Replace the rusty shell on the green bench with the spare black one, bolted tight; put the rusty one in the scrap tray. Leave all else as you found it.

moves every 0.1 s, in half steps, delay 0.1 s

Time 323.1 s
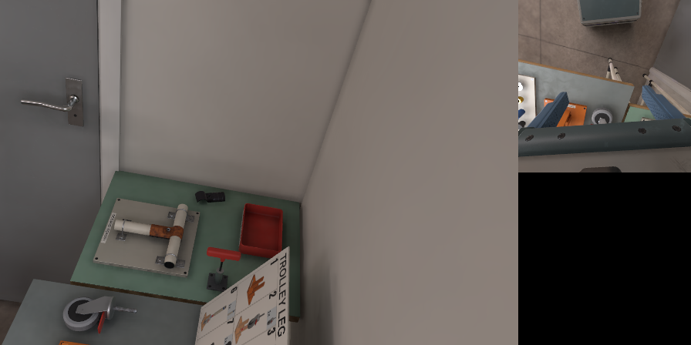C540 R405709403501600500475501597110e318651395

hold
B500500504
B500500514
B501500530
R500500502 B502500546
B502500558
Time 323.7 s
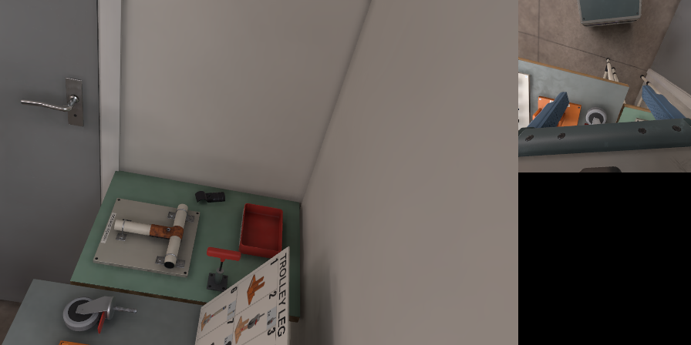C540 R405709409501600500470500595110e318651396

R500500502 B502500567
B502500574
R500500502 B502500578
B502500579
B502500576
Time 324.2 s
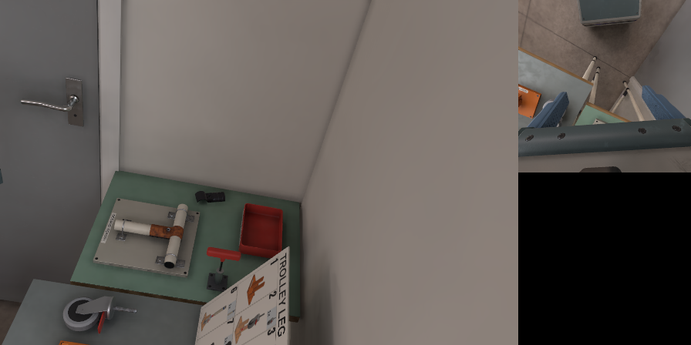C540 R397709439501600500445501583110e317651402

B502500570
B502500561
B502500550
B501500537
R502500498 B501500521
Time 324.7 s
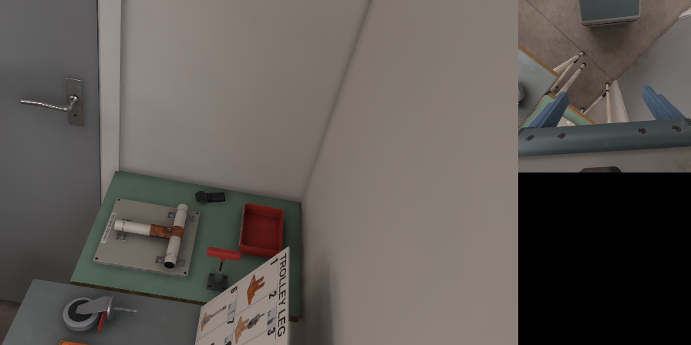C540 R386709457501600500430501571110e315651406

B503500508
R502500498 B512500505
B526500510
B542501518
B553501523
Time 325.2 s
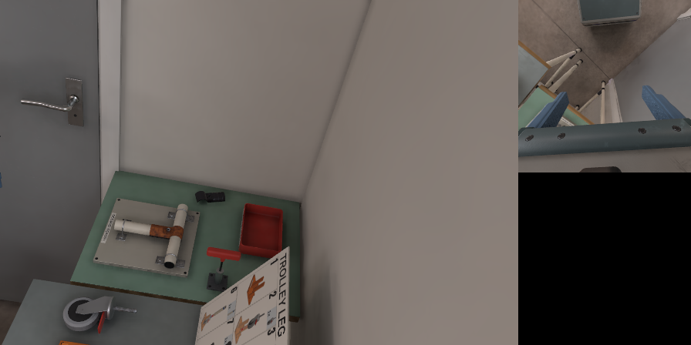C540 R388708465501600500427501568110e318651410

B560501526
B560501525
B556502525
B547501521
B534501514
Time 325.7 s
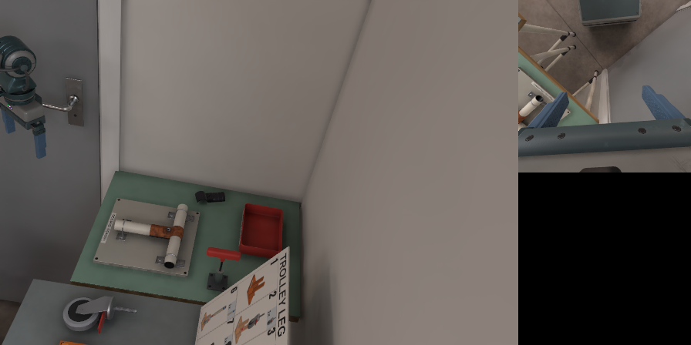C540 R401709495501600500421501561110e335651433

B517500505
B505500498
B502500488
B505500478
R502502500 B509500468
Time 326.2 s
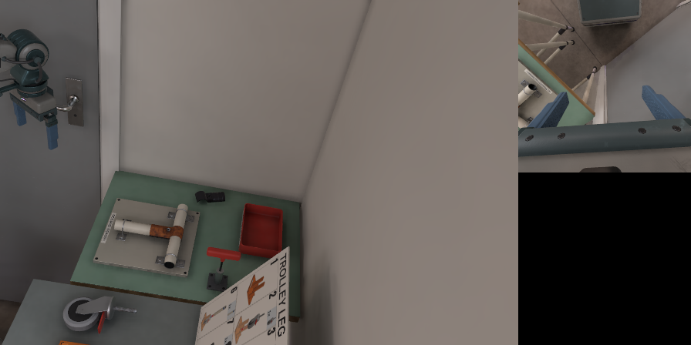C540 R405708501501600500421501561110e341651441

R502500498 B511500459
B514500450
B516499442
B519499434
R500500498 B520499428
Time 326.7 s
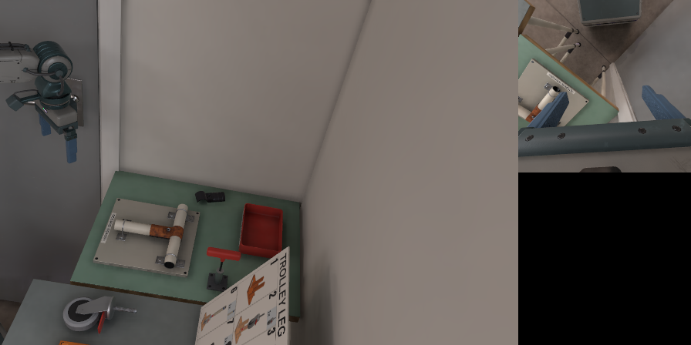C540 R421709492501600500432501573110e347651443

B522499423
B523498418
B524498415
B525498413
B525498414
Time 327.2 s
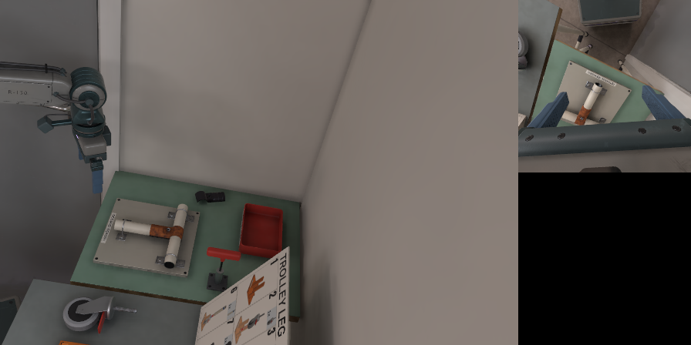C540 R444709471501600500455501589110e359651445

B524498413
B524498415
B523498419
B522498424
B520498429
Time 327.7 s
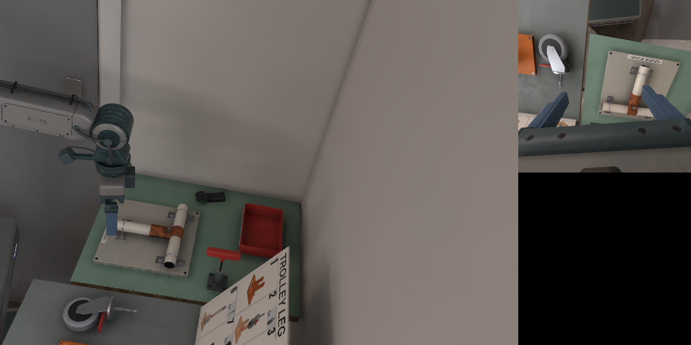C540 R462709443500600500483501599110e373651443

B519499436
B516499444
B514499452
B511499459
B509499469
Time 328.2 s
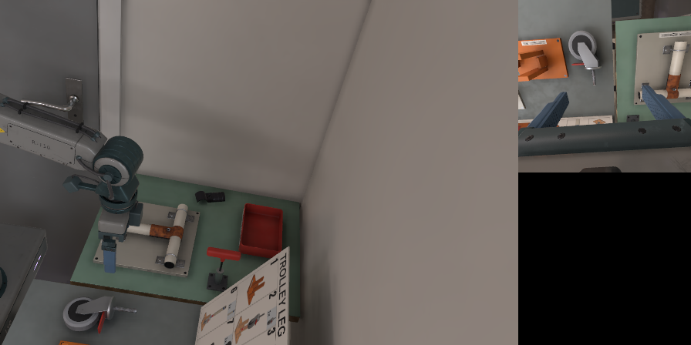C540 R468709421500600499504500600110e382651439

R500500502 B506499479
B503500489
R502500502
hold
hold
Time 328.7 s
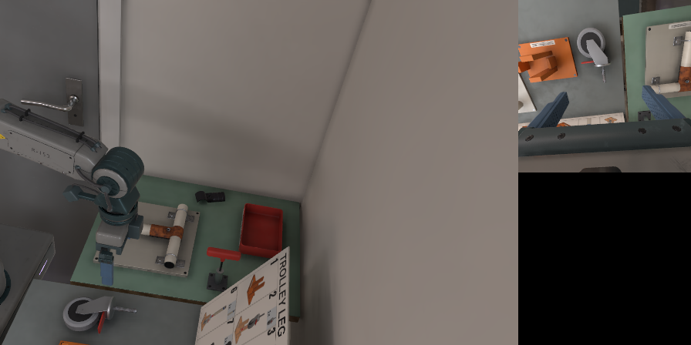C540 R469709415500600499510501600110e384651438

hold
hold
R500496500
R500488500e500488500
R500478500e500476500
R500466500e500464500
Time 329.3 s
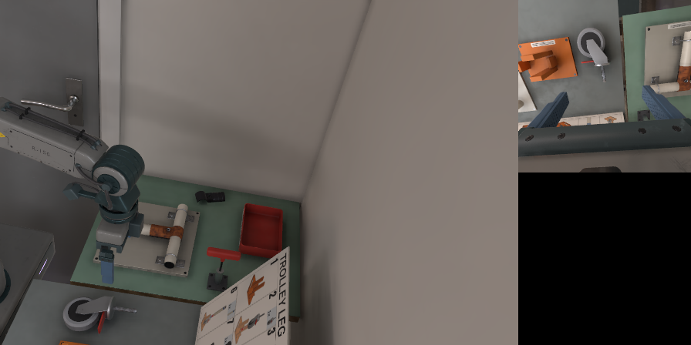C540 R470707415500600499510501600110e384650438

R500458500e500460500
R500448500e500456500
R500446500e500456500
R500450500e500456500
R500456500e500456500
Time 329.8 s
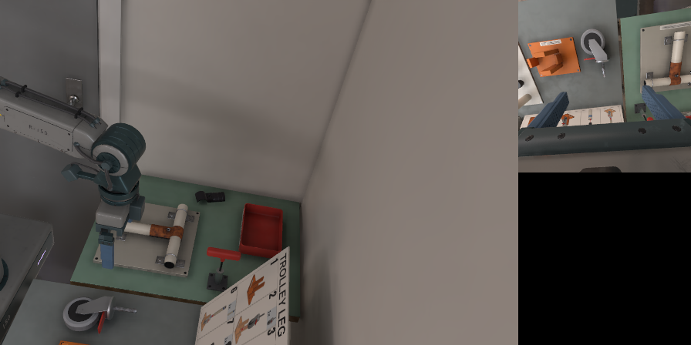C540 R470695415500600499510501600110e384640438

R500458500e500456500
R500460500e500456500
R500458500e500456500
R500456500e500456500
R500454500e500456500
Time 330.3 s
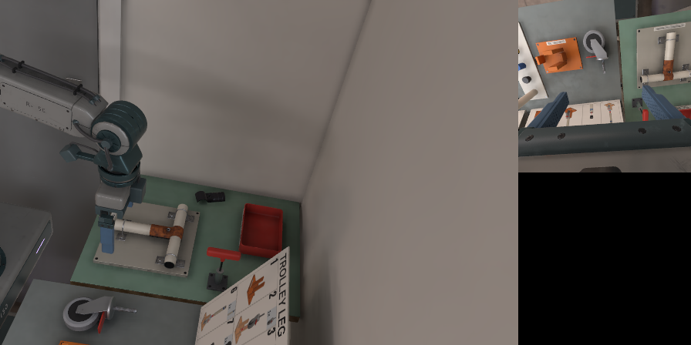C540 R470684415500600499510501600110e385628438

R500458500e500456500
R500458500e500456500
R500456500e500456500
R500454500e500456500
R500456500e500456500
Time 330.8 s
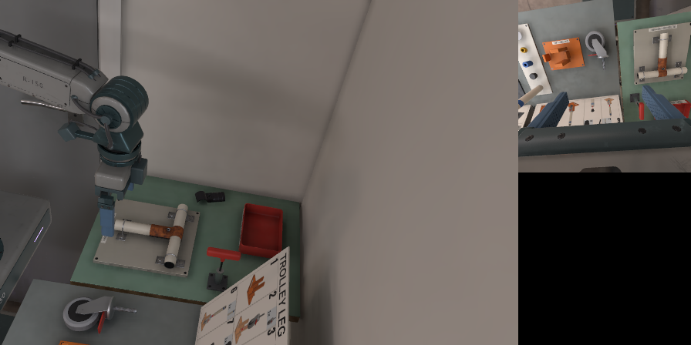C540 R470672415500600499510501600110e385617438

R500456500e500456500
R500456500e500456500
R498458500e500456500
R498464500e500456500
R500474500e500462500
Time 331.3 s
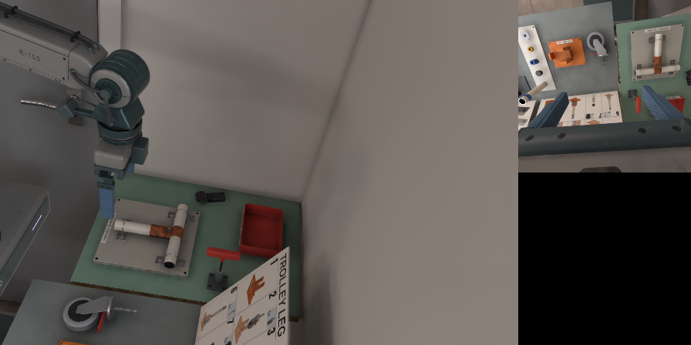C540 R469661415500600499510501600110e384606438

R500486500e500478500
hold
hold
R515514507500500500460
R534532516500500500460
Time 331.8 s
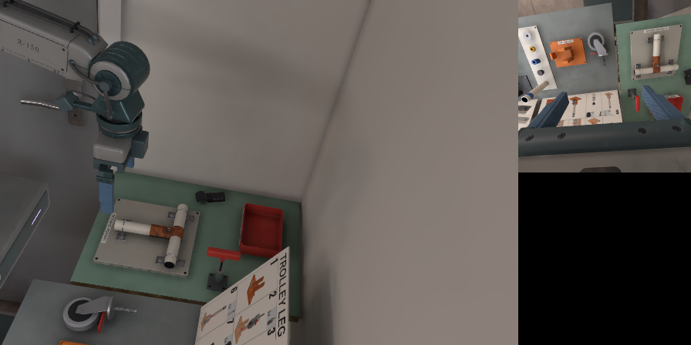C540 R470659415500600499510501600107e384601438

R552554526500498500460
R563566532500498500480
R567572533
R571574535
R569574535
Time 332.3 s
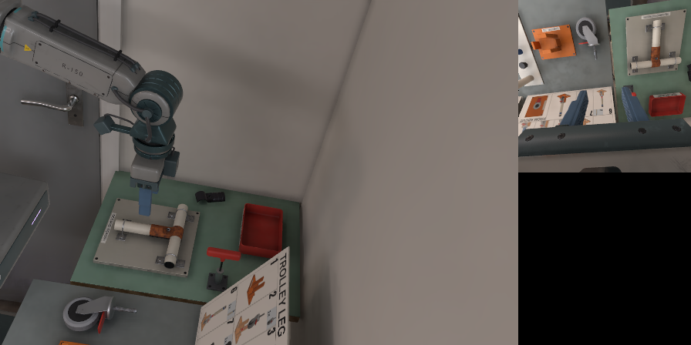C540 R484674422500600499509501600050e397602436

R569572535500498498500
R571572535
R571572535
R571574535500498500500
R569574533
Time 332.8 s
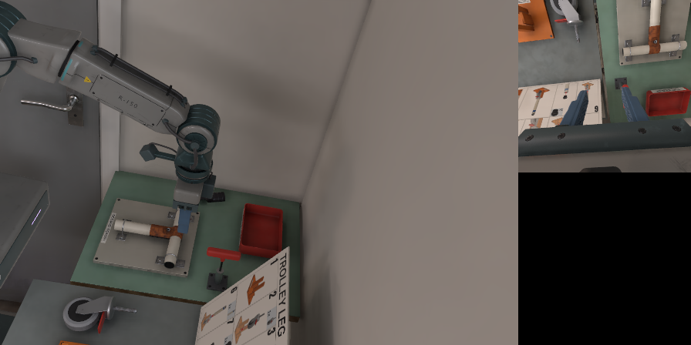C540 R503693432500600500508500600050e416608436

R569574535
R569572535500498498500
R567570535
R563568532
R543560522
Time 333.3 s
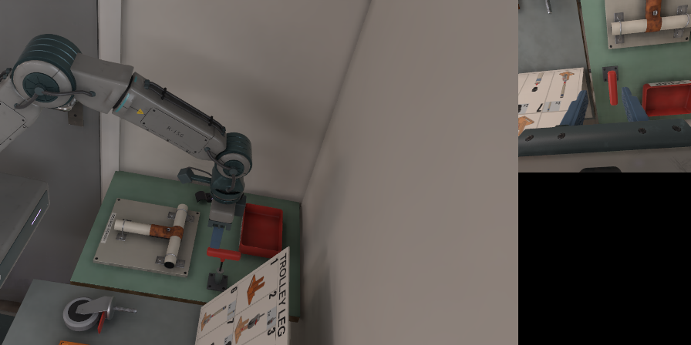C540 R520712440500600500506500600050e437620438

R523546510
R506524501
hold
hold
R500498500
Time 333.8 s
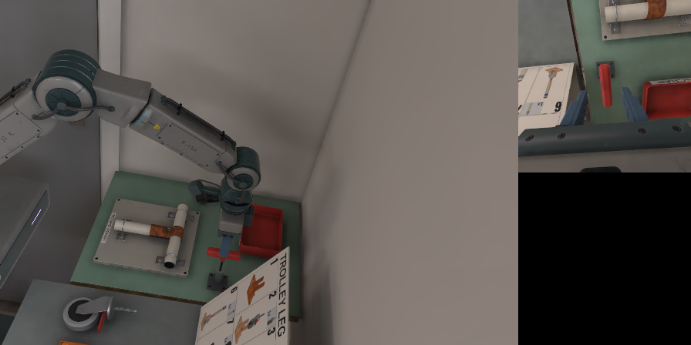C540 R525720443500600500506500600050e444627439

hold
hold
R498518502500500500486
R497538504
R497556504
R500562502
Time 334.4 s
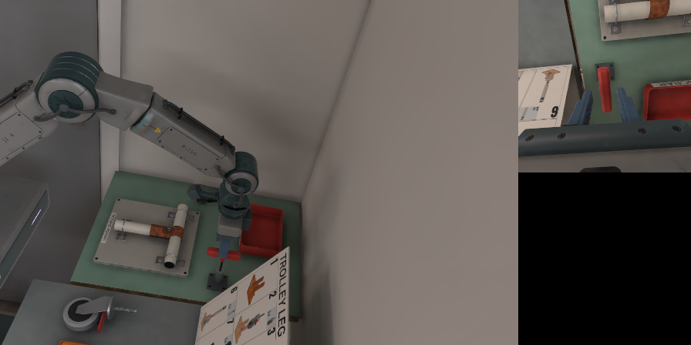C540 R525725443500600500506500600036e445627439

R498566500
R498564500
R500554500
R500540500
R500522500
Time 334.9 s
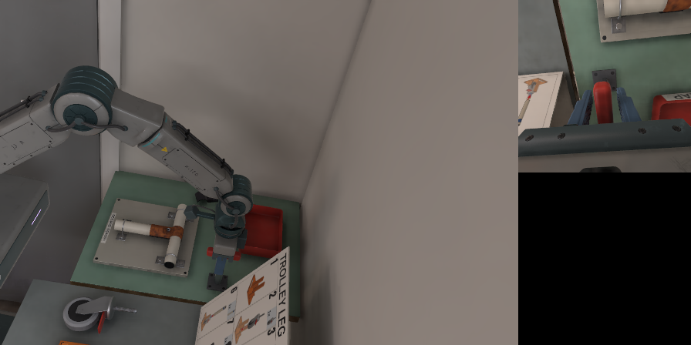C540 R525741443500600500506500600036e451633439

hold
hold
R500498500502500500464
hold
R500500500500500500500
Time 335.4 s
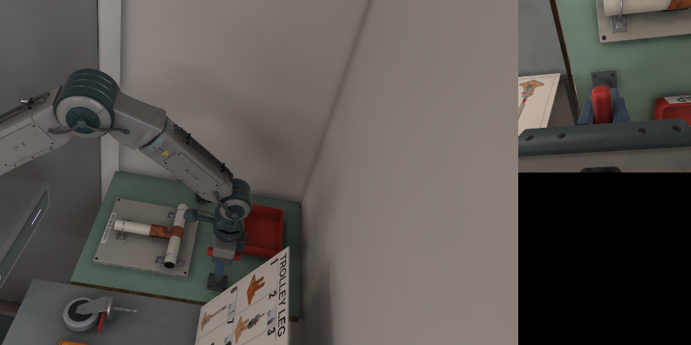C540 R525742443500600501506499600017e452635439

hold
hold
hold
R500476498
R500450498
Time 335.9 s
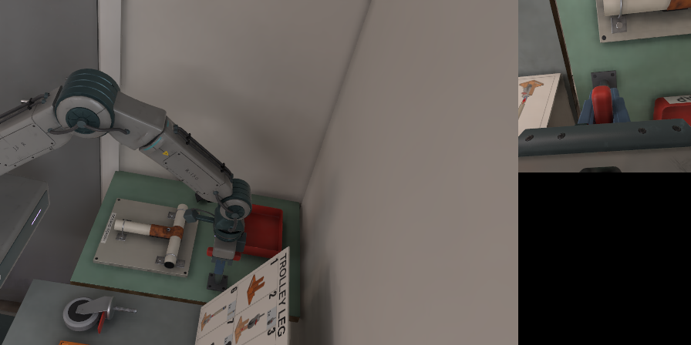C540 R525742443500600500506500600017e452635439

R500428500
R495426505500502500500
R471440525500514500500
R444460549500528500500
R423480567500536500500
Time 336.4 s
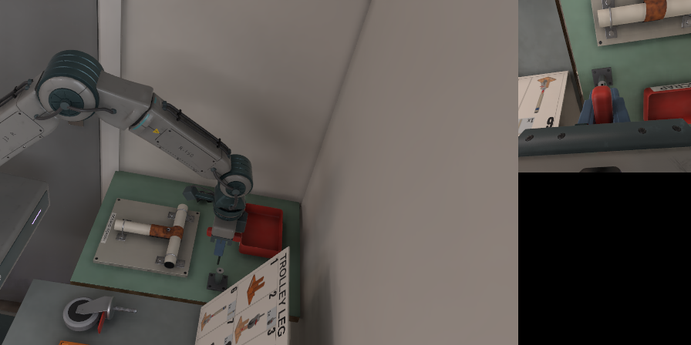C540 R521727446501600500512500599017e445627440

R413492576500538502500
R409498577500538502500
R409498577500538502500
R414500572500536500500
R426506562500530500500
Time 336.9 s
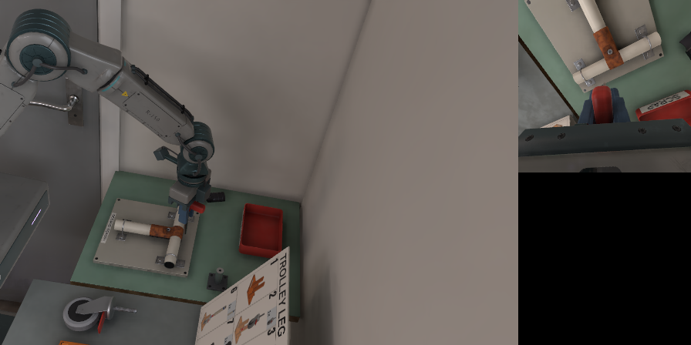C540 R497725468501600500547500588017e427615452

R452520540500518500500
R478530520500508502500
R495524505
hold
hold
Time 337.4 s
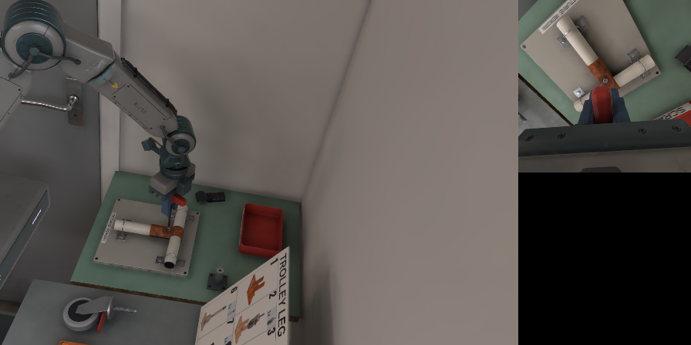C540 R490730473500600500555500584017e426614455

hold
R500508500500498500500
R500516502500496500500
R500516502
R500510500
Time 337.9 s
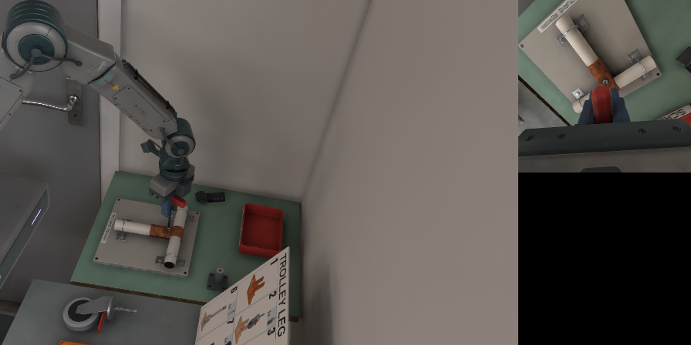C540 R490732474500600500554500584017e427615455

R500506500
R500504500
R500506500
R500508500
hold
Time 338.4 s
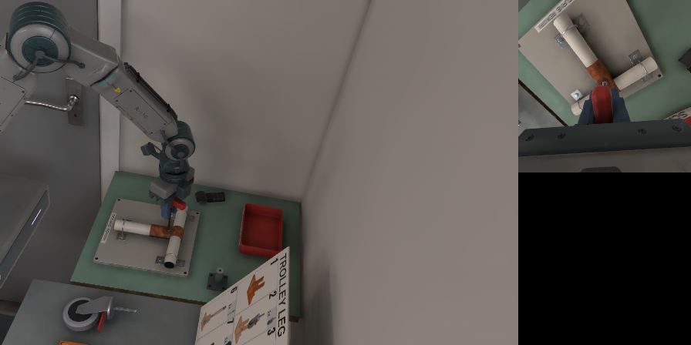C540 R490734474500600500553500585017e428616455

hold
R500500500
hold
R500500500500492500500
R498500498502454500500
R499502496502412500500
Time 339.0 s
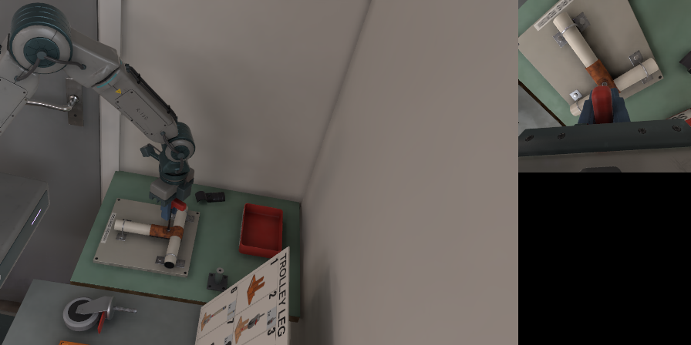C540 R490734474500600500543500591017e429616455

R499502496502388500500
R499502496500380500500
R501502496502380500500
R501502496502382500500
R501502496502384500500
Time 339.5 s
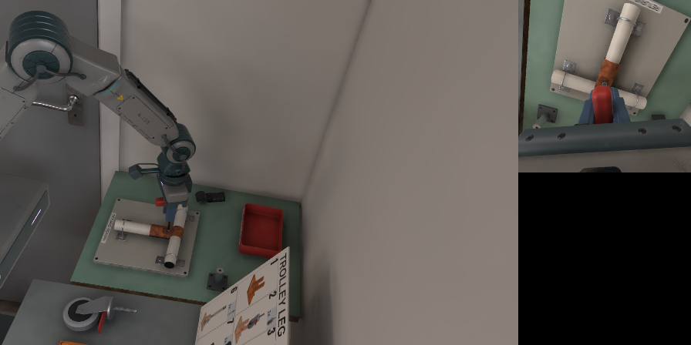C540 R490734472500600500446500584017e431616446

R502502498500384500500
R502502498500384500500
R502502498502382500500
R502502500502382500500
R504502501502384500500
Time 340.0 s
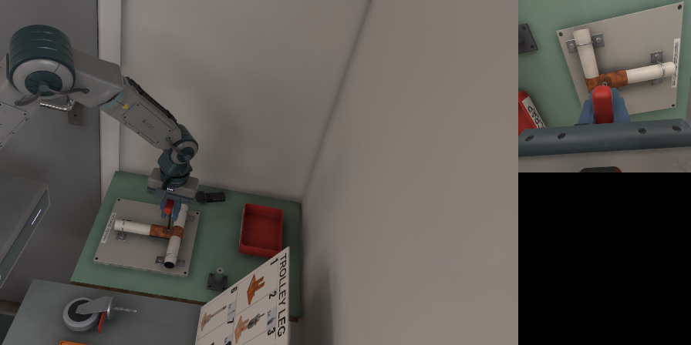C540 R491734472500600500400500495017e434618437

R504502503502384500500
R502502502502384500500
R501502504502382500500
R501502504502382500500
R501502506502384500500
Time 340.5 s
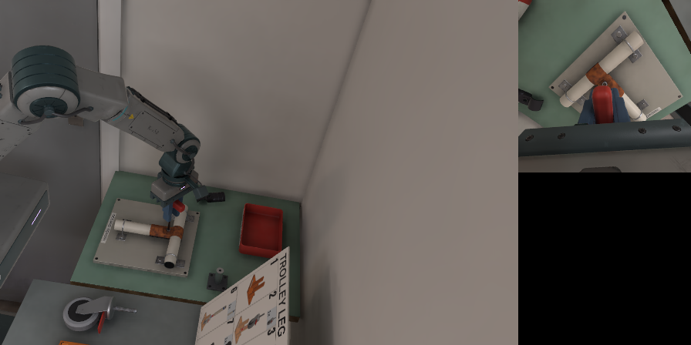C540 R492734472500600499444499417017e437621430

R499502506502384500500
R499502506502384500500
R499500506502390502500
R499500504502430502500
R499500504502472500500
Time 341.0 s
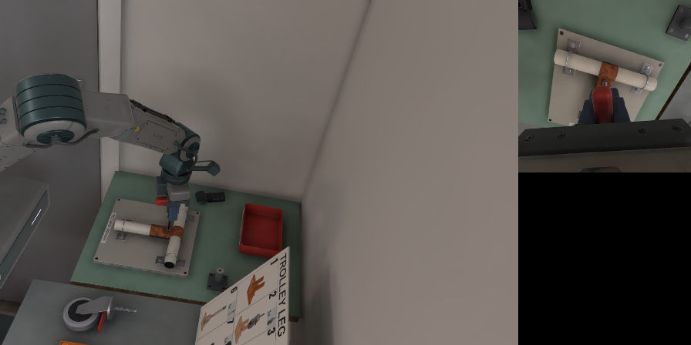C540 R492734473500600498539499408017e442627421

hold
R500502502502500500500
hold
R500500502502502500500
R500494500502510500500
